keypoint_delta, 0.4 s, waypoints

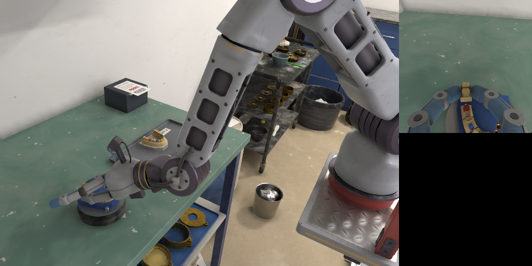R -210 490 566, -87 40 27, 30 0 95, 126, tips 18 -99 131, 18 103 128, -18 13 147, -18 -13 147. Camera 588, 5 52 85, 100 -9 0

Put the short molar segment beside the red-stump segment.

R498509501502500497499502498i500500500m500488495r500513495
